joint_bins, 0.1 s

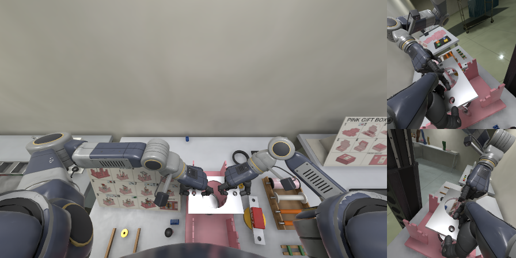R joints 85 55 -103 122 97 -88 -42, 208 -147 987, -40 2 -92, 0 100 3, 26, tips 17 18 108, 17 75 108, 6 45 63, -10 43 56, -22 42 51. L joints 39 69 -105 127 76 -56 1, 210 -7 990, -21 2 -98, 0 100 2, 26, tips 17 -18 108, 19 -74 108, 6 -45 63, -10 -43 57, -22 -41 51. Torso joints 660. Base. Head 0 52. Camera 108 -1 1514, 61 0 -79, 0 -100 0

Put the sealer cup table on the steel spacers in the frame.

130 127 125 127 126 129 125 30 128 128 128 128 128 128 128 128 128 128 128 128 128 128 128 129 126 125 127 126 129 127 30 128 128 128 128 128 128 128 128 128 128 128 128 128 128 128 128 128 128 128 128 128
